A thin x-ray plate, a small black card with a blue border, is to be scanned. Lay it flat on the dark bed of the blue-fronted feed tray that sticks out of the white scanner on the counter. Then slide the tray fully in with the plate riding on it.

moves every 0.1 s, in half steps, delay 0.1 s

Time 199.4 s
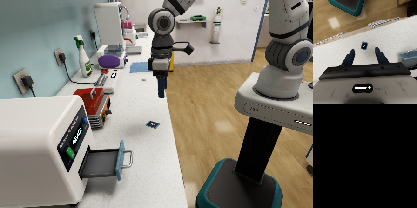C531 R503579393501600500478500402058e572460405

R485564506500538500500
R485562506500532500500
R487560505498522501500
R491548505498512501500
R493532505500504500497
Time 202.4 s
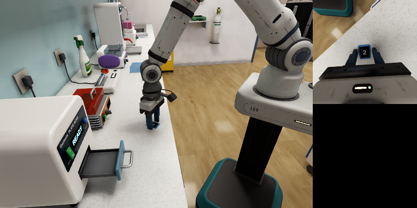C531 R493614396500600501451500413046e547480403

hold
hold
hold
hold
R500502500498500501497
R500502500498500501496
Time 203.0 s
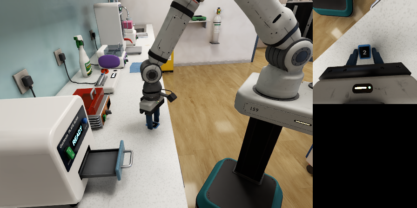C531 R494614396500600500451500413040e547479403

hold
R499502498500500500497
hold
hold
hold
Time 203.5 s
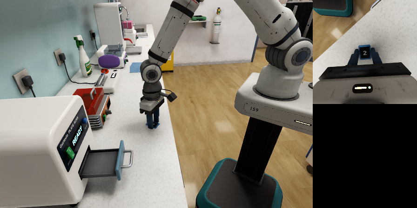C531 R494614396500600500451500413037e547480403

hold
R500492500
R499480496
R495460487500496500500
R489446472501490502500
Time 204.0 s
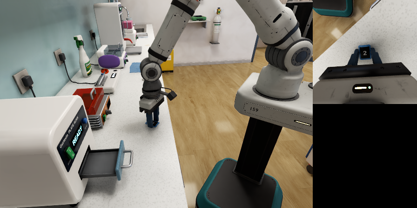C531 R493611395500600500452500412037e549477403

R480432452501482502500
R475426434501476502500
R469424424501472504500
R467428416500472504500
R464438409500470504500
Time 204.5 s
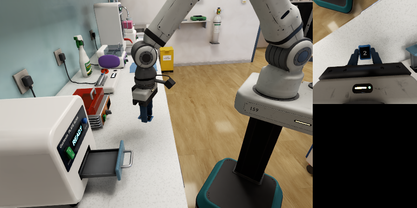C531 R487592379497600501471500404037e556472396

R461454401501470502500
R459474396501470502500
R458488392501472504500
R458498394500472504500
R460502398500474504500
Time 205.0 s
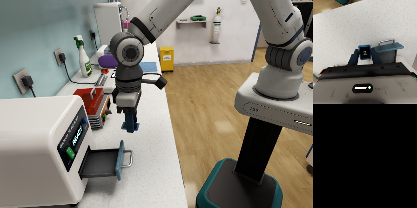C531 R476586352494600501497500400037e553479384

R465506413499480503500
R473504427499488503500
R482502451498494501500
R489500470
R493500488
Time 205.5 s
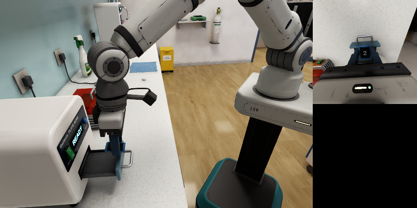C531 R470587336493600499507500400037e549488375

hold
R500500500
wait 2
R494502502
R486506503
R472516504500502500500
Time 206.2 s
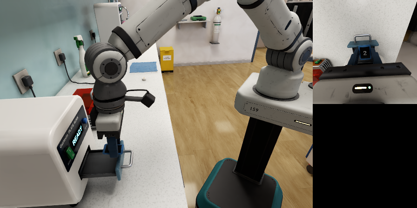C531 R469587335493600499507500400037e547489375

R463524505500504500500
R468538506
R478546504501502502500
R490542502
R496532500
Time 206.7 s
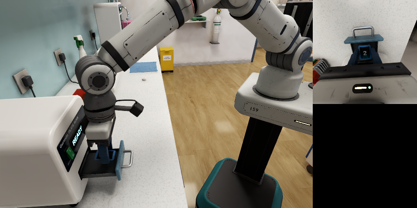C531 R462596336493600500505500400037e542498374

R500522500500500500500
R500516500500500500511
R500510500
hold
hold
